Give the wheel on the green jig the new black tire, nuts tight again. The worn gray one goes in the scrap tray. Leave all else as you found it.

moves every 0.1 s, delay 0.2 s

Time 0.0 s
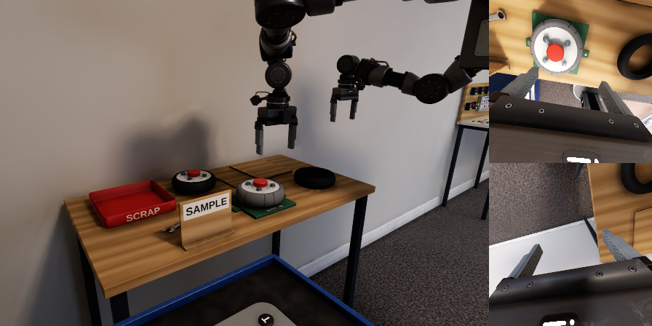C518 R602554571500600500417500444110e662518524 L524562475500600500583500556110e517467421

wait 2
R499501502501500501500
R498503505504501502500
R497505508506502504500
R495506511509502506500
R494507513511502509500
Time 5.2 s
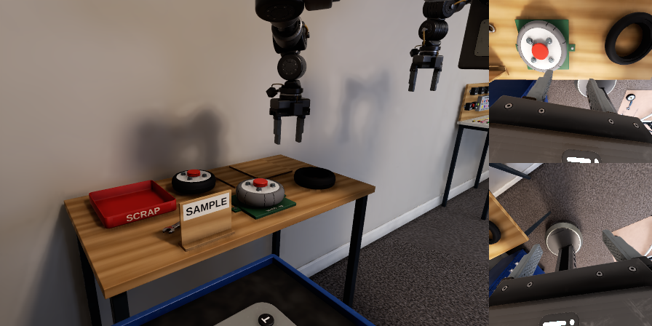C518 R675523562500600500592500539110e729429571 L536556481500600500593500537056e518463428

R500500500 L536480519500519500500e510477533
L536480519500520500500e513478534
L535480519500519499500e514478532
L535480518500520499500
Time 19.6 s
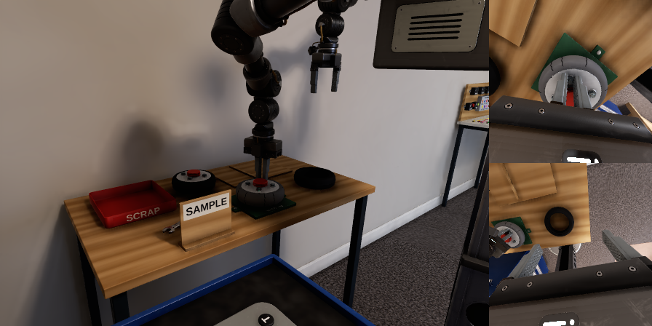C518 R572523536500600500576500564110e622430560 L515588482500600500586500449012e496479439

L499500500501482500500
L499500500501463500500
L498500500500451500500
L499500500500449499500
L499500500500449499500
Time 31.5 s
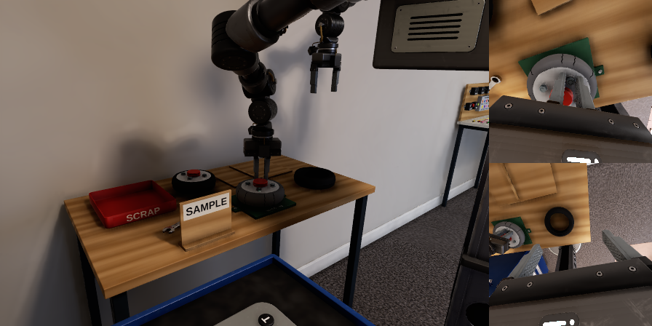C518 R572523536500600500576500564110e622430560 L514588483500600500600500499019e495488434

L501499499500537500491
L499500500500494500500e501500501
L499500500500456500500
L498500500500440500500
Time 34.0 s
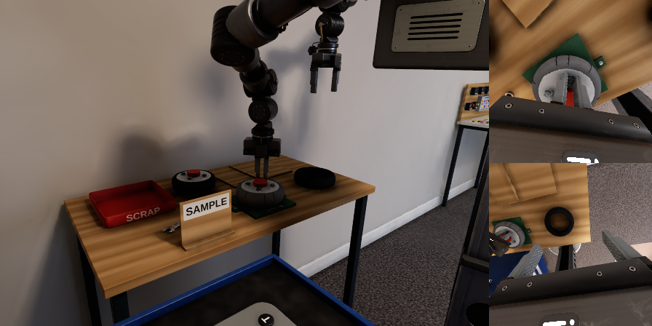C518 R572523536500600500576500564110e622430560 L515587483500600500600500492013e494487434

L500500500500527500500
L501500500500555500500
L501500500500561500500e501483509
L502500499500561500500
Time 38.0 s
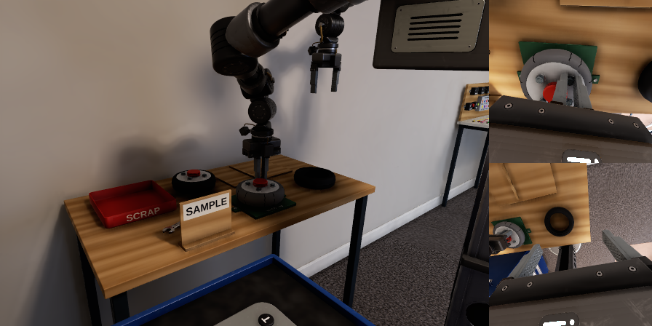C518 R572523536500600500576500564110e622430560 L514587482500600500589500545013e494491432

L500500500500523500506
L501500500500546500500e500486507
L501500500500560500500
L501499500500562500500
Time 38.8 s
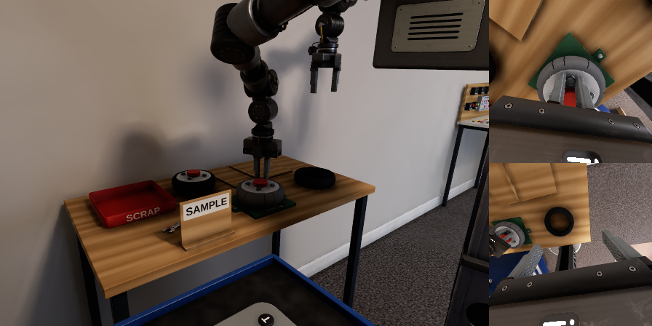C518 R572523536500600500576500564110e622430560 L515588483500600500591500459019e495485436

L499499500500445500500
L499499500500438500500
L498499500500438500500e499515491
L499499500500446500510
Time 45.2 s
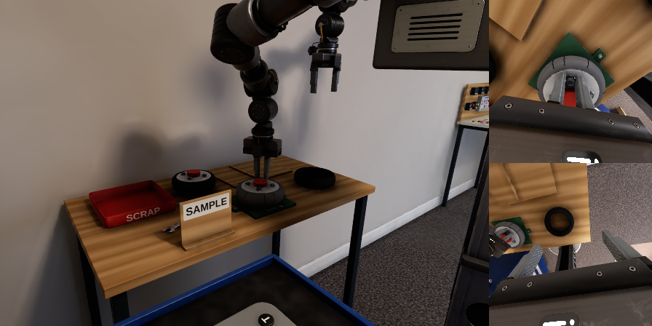C518 R572523536500600500576500564110e622430560 L515587483500600500591500459019e495485436

L498499500500445500500e499515493
L498500500500439500500
L499500500500437500500
L499500500500446500506e500513493
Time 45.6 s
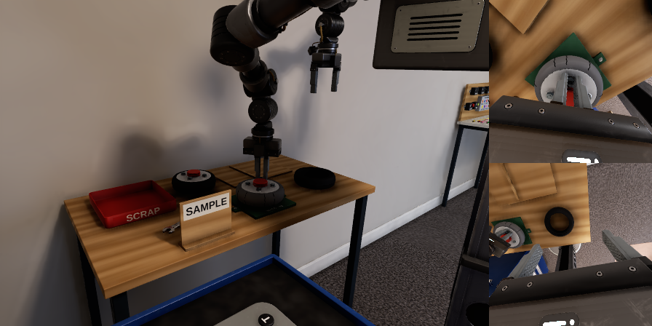C518 R572523536500600500576500564110e622430560 L515587483500600500598500482013e494486435

L500500500500484500500
L500500500500527500500
L501499500500555500500
L501499500500561500500e500482508
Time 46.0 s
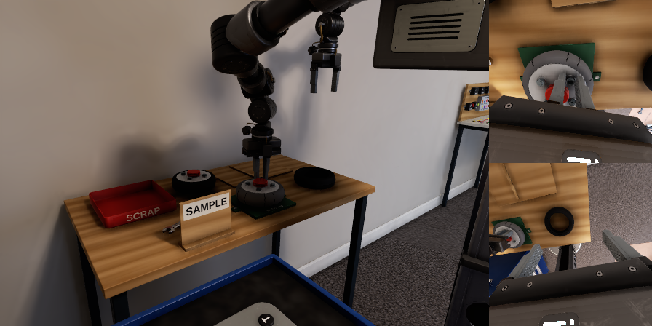C518 R572523536500600500576500564110e622430560 L514587482500600500594500534019e494490432

L502500499500562500500
L502500499500555500491
L501499499500517500500
L500499500500473500500e499507496
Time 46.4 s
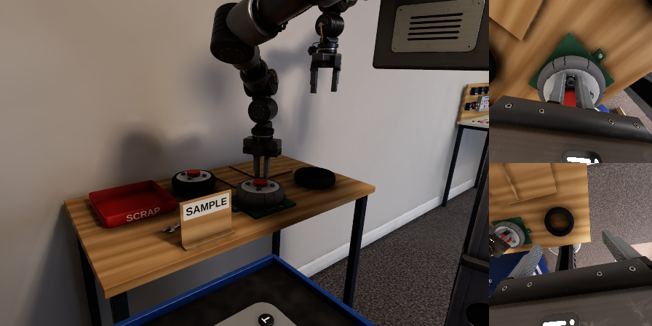C518 R572523536500600500576500564110e622430560 L515587482500600500587500451019e495485436

L498499500500445500500
L498499500500438500500e498515491
L498499500500438500500
L499500500500445500510
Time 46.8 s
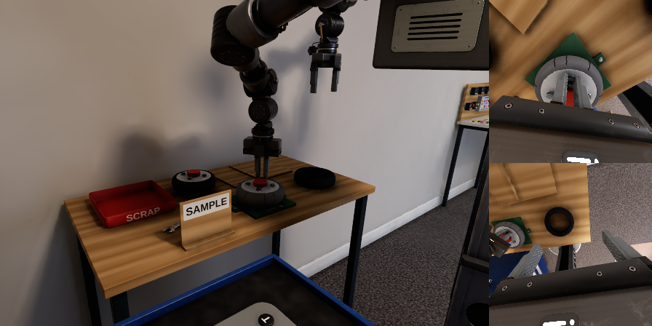C518 R572523536500600500576500564110e622430560 L515587483500600500596500471013e495486435

L500500500500484500506
L501499500500527500500e499490503
L502499500500555500500
L501499500500562500500
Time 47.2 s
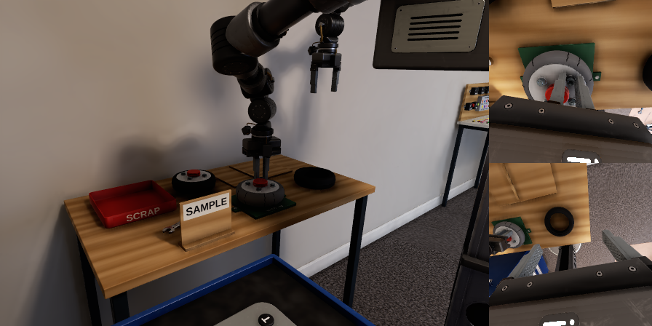C518 R572523536500600500576500564110e622430560 L514587482500600500596500528019e494491432

L502500499500562500500e501482509
L501500499501554500491
L500500499501516500500
L499500500500473500500
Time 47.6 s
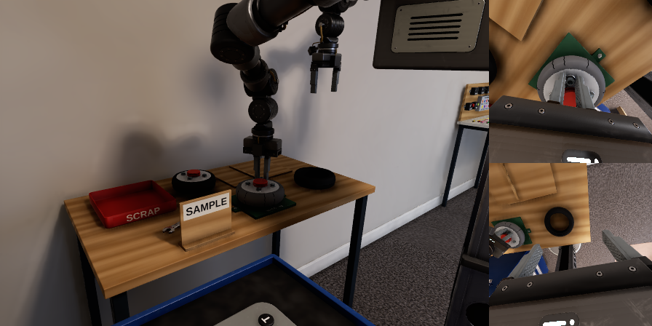C518 R572524536500600500576500564110e622430560 L515587483500600500587500450014e495485435

L498500500500445500500e499514493
L498500500500439500500
L498500499500438500500
L499500499500442500500
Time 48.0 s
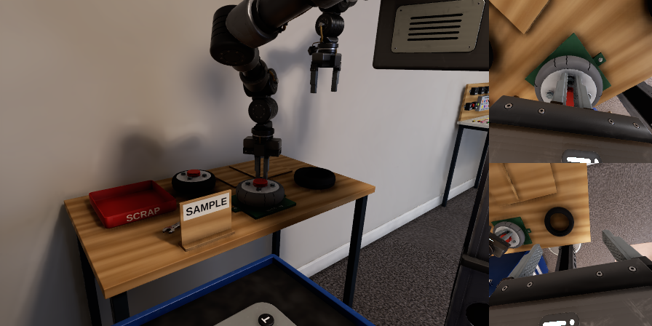C518 R572523536500600500576500564110e622430560 L515587483500600500598500481013e494486435

L499500499500461500500
L500500500500482500500
hold
hold
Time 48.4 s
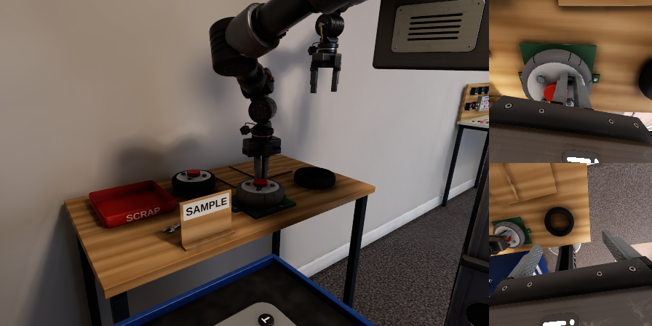C518 R572523536500600500576500564110e622430560 L514587482500600500590500544013e494492431

L501500500500524500506e500491505
L501500500500546500500
L501500500500561500500
L501500499500562500500
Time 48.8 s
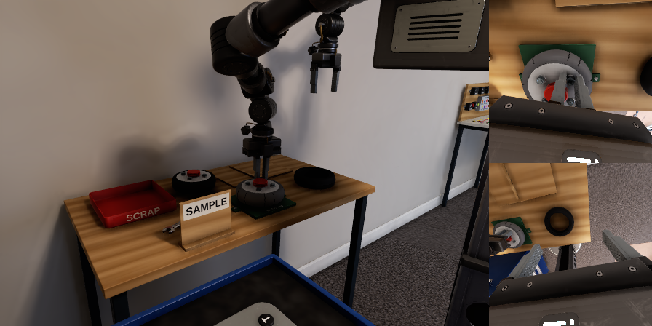C518 R572523536500600500576500564110e622430560 L514587482500600500596500530019e494491432

L502499499500562500500e501481510
L501499499500554500491
L500499500500516500500
L499500500500473500500
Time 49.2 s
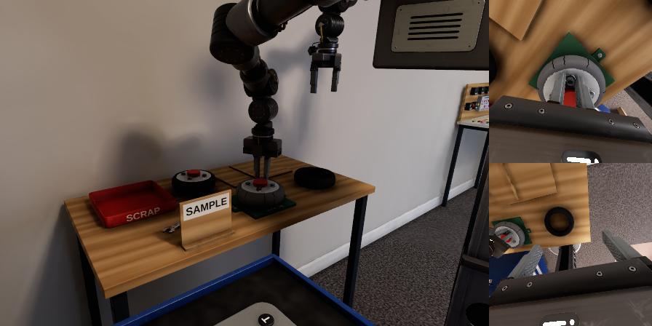C518 R572523536500600500576500564110e622430560 L515587482500600500587500450019e494485435

L499500500500445500500
L498500500500438500500e499516492
L499500500500437500500
L499500500500446500506
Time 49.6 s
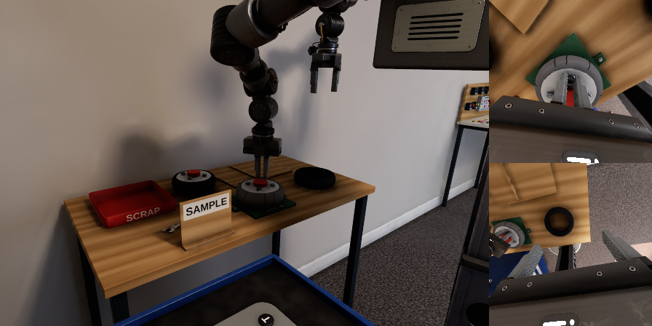C518 R572523536500600500576500564110e622430560 L515587483500600500598500481013e494486435

L500500500500483500500
L501500500500527500500e500492504
L501500500500555500500
L501500500500562500500
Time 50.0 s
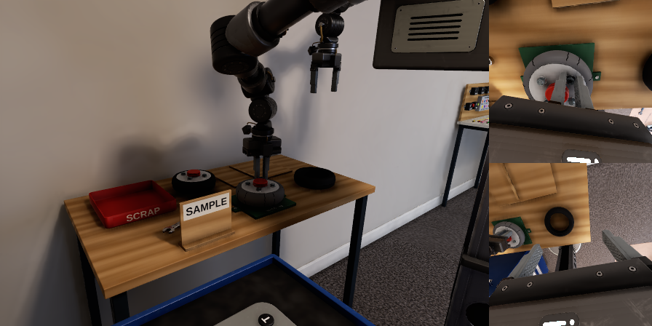C518 R572523536500600500576500564110e622430560 L514587482500600500596500528019e494491432

L501500499500562500500e501482509
L501500499500554500491
L500499500500516500500
L500500500500473500500
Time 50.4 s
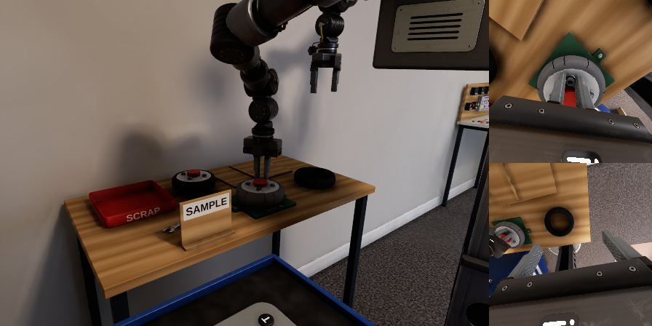C518 R572523536500600500576500564110e622430560 L515587482500600500587500451019e494485435

L499500500500445500500e498515492
L499500500500438499500
L498500500500438499500
L499500500500446500510
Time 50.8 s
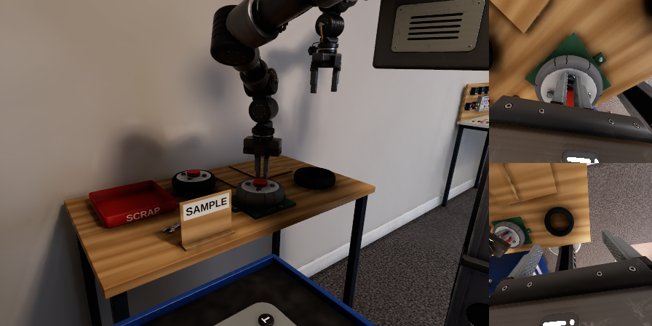C518 R572524536500600500576500564110e622430560 L515587483500600500598500482013e494486435

L500500500500484500506e500502498
L501500500500527500500
L501500500500555500500
L502500500500562500500
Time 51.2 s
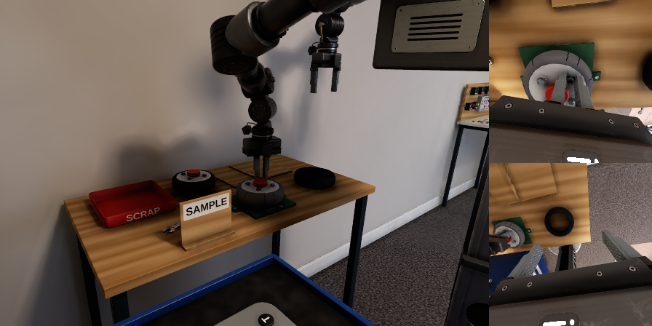C518 R572523536500600500576500564110e622430560 L514587482500600500596500528022e494491432

L501499499500563500500e500481508
L501499499500555500491
L500499500500516500500
L500500500500473500500
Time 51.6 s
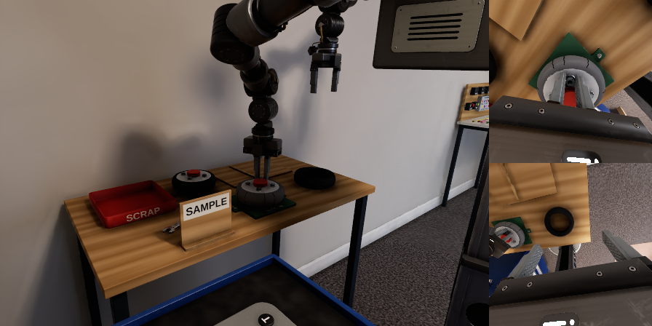C518 R572523536500600500576500564110e622430560 L515587482500600500587500450014e495485435

L499500500500445500500e498514492
L498500500500438500500
L498500500500438500500
L499500499500445500510
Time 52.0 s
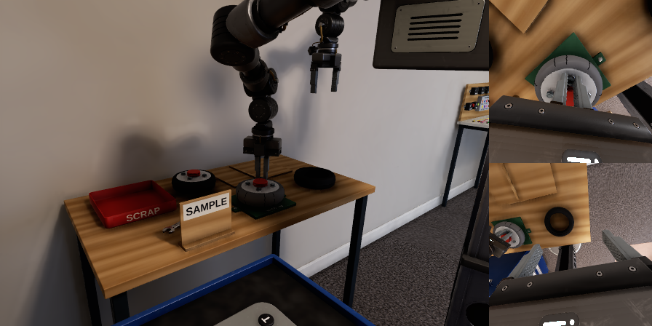C518 R572523536500600500576500564110e622430560 L515587483500600500598500481013e494486435

L500500500500484500506e500504497
L501500500500528500500
L501500500500555500500e500483508
L501500500501562500500
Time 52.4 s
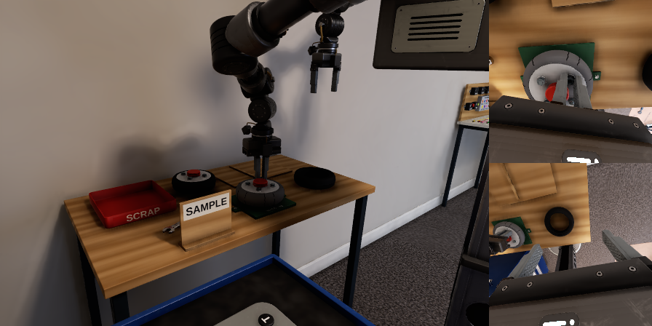C518 R572523536500600500576500564110e622430560 L514587482500600500594500534013e494491432

L501500500501562500500
L501500499500554500493e502484509
L500499500500516500500
L499498500500473500500
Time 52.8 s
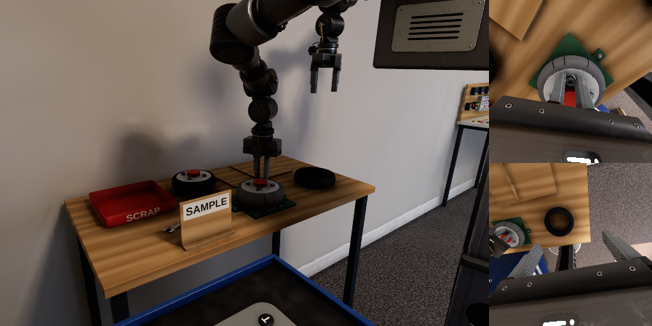C518 R572524536500600500576500564110e622430560 L515587483500600500587500451014e494485435

L499498500500445500500
L498498500500438500500e499514493
L499497500500438500500
L499497500500442500500
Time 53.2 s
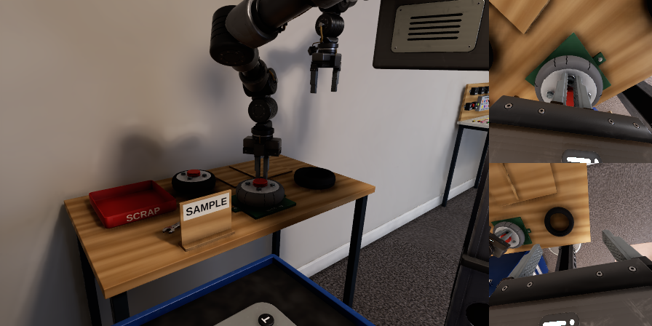C518 R572524536500600500576500564110e622430560 L515587483500600500598500482012e494486434

L499497500500462500500
L500500499500483500500
hold
hold
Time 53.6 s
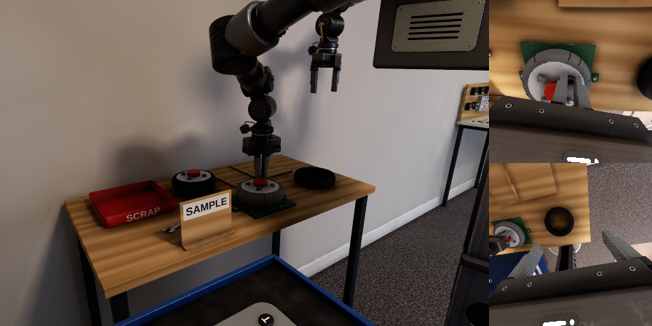C518 R572523536500600500576500564110e622430560 L514586483500600500590500543012e494491432

hold
L501493501500502500500
L501488503500505500500
L501489508500510500500
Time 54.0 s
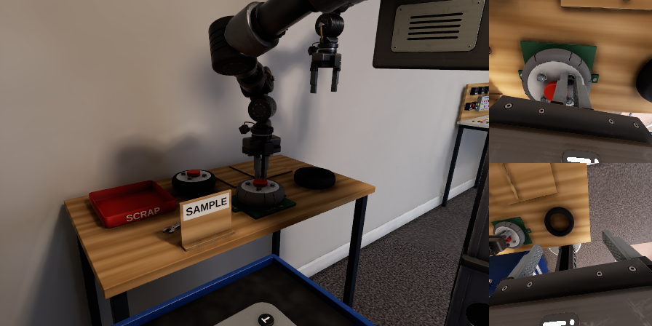C518 R572524536500600500576500564110e622430560 L514586482500600500589500545012e494491431

L502496512500515500500
L503500516500518500500
L503502516500520500500
L503502517500520500500
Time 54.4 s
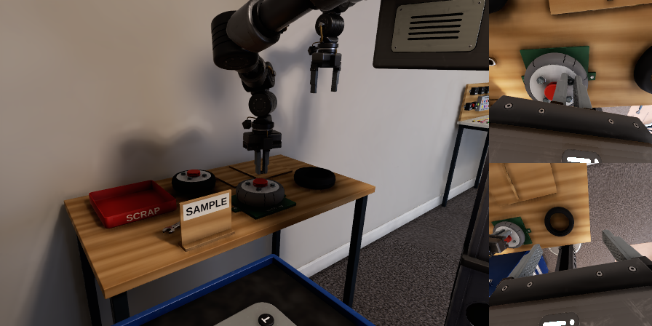C518 R572523536500600500576500564110e622430560 L515583486500600500595500532012e495488434

L503502516500520501500
L502501516500520501500
L502504515500520500500
L502517513500516500500
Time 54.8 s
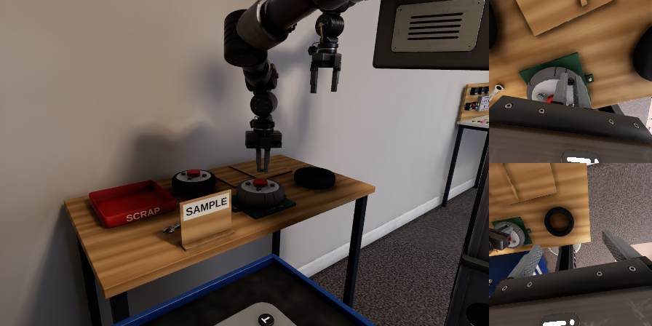C518 R572523536500600500576500564110e622430560 L516584492500600500600500505012e501487440

L502532509500511500500
L501537504
L500533501
L500523500
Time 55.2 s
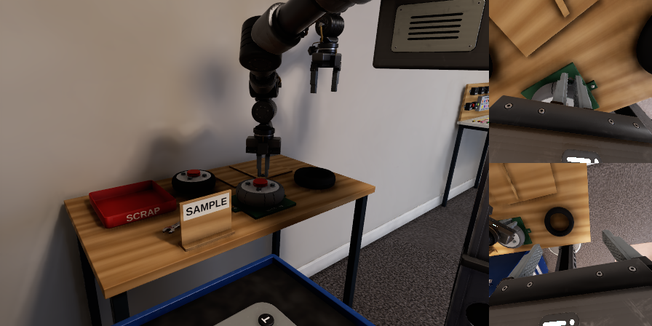C518 R572523536500600500576500564110e622430560 L517592497500600499599500486012e510489445

L500515499
L500507499
hold
hold
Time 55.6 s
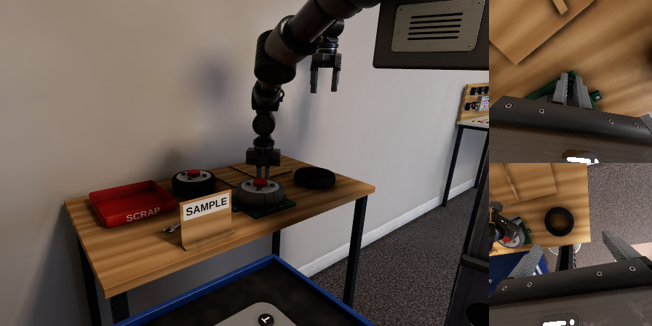C518 R572523536500600500576500564110e622429560 L517600497500600500599500485012e519496446

hold
L500500500
L500501500
hold
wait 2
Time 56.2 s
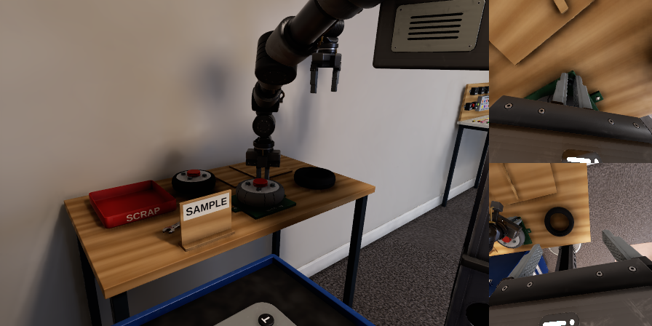C518 R572523536500600500576500564110e622430560 L517601497500600500599500485012e520497446

L500501500500500500510
L500501500500500500509
hold
hold
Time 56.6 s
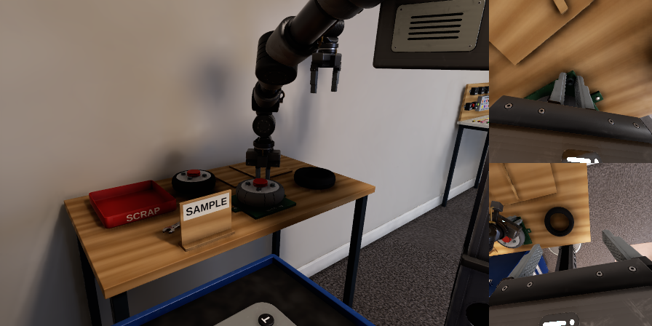C518 R572523536500600500576500564110e622430560 L517601497500600500599500485018e520497446

hold
hold
L500501500
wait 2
L500489500
L500476500e475480497
L499459500e465469496
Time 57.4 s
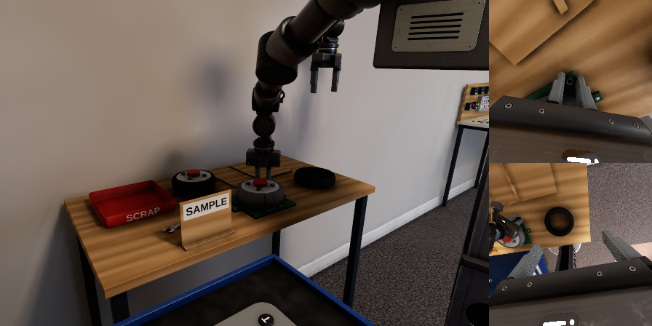C518 R572523536500600500576500564110e622430560 L517601497500600500599500485021e520497446

L499452496500501500500e463465494
L497459481500506500500e457471484
L495474463500512499500e452480473
L492490449500516499500
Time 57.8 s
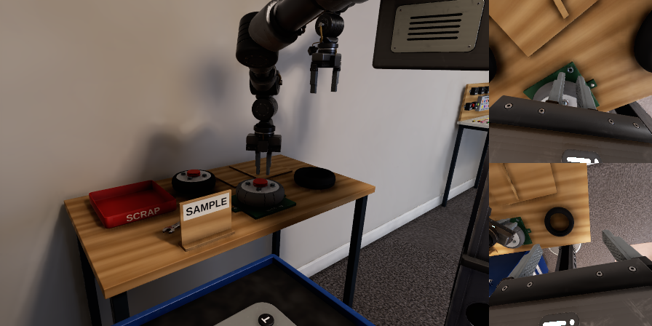C518 R572524536500600500576500564110e622430560 L517585496500600500599501484021e508487445

L491498444500517499500
L491503444499517500500
L493503449499516500500
L495502460499513500500
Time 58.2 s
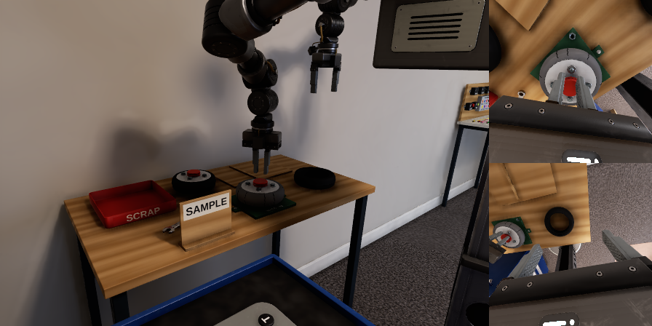C518 R572523536500600500576500564110e622430560 L514581480500600501594500467021e490481433

L497501472500509499500
L498501486500505500500e493497492
hold
L500500500
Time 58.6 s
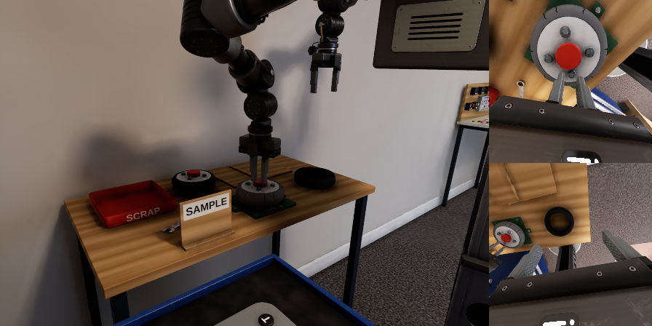C518 R572523536500600500576500564110e622430560 L512582463500600501587500450021e481481421

hold
hold
L500506500
L500512500
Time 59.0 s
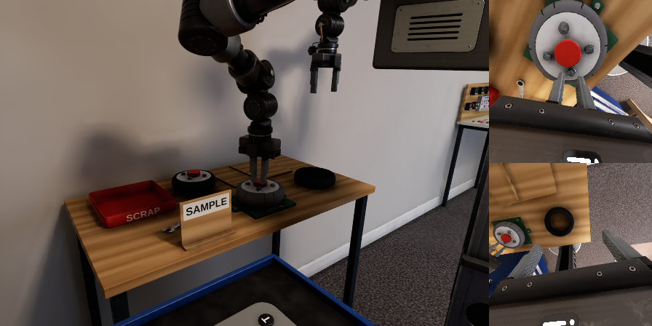C518 R572523536500600500576500564110e622430560 L511582463500600500586500449021e480480421

L501516500
L500513500
L500508500
L500503500500500500500
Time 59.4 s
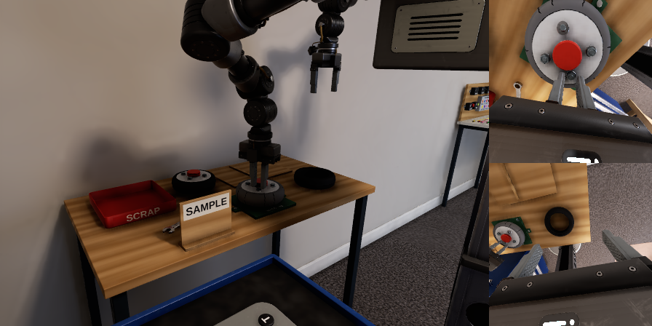C518 R572523536500600500576500564110e622430560 L512586463500600500586500449021e481483421

hold
hold
L500499500500500500479
hold
L500500500
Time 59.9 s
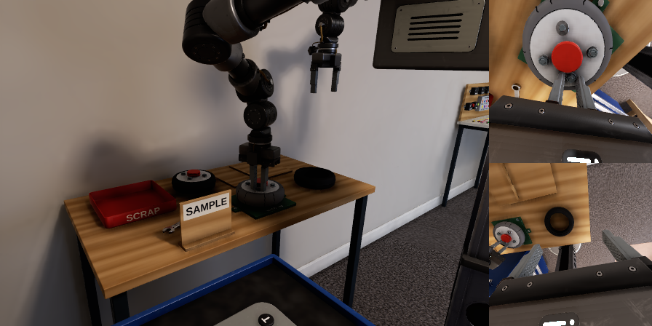C518 R572523536500600500576500564110e622430560 L511588463500600500586500449021e482485421

hold
hold
hold
hold
L500500500500482500500
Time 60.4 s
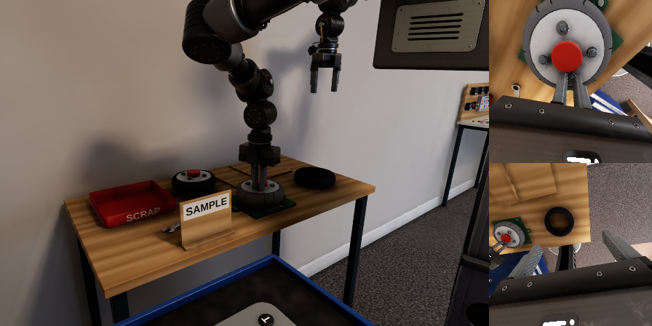C518 R572523536500600500576500564110e622430560 L511587463500600500586500450012e482484421

L501500500500463500500
L501500500500451500500e500512493
L501500500500450500500
L501500500500451500500
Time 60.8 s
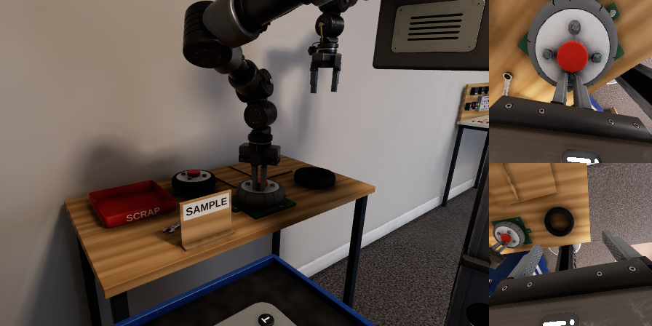C518 R572523536500600500576500564110e622430560 L512587463500600500598500478012e482486420

L501500500500457500510
L500500500500492500507e500501499
L499500500500530500500
L499500500500555500500
